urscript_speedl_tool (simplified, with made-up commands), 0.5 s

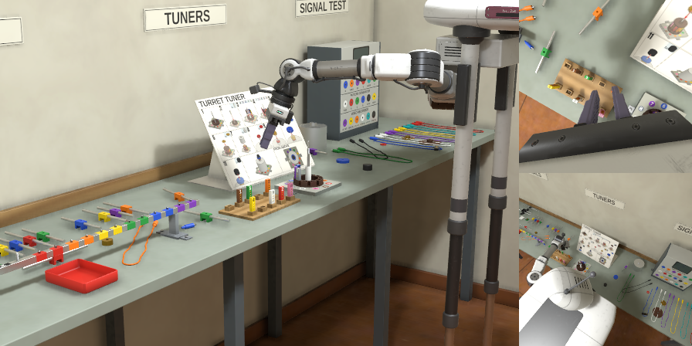R 10 490 2297, -37 93 -2, -6 0 100, 24. Base. Camera 659, 0 24 97, 100 1 0

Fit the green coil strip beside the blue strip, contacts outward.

speedl(in_tool([0.042, -0.084, 0.122, 0.54, 0.00, -1.37]), a=5)
rq_move(199)
set_base([0.000, 0.000, 0.000])
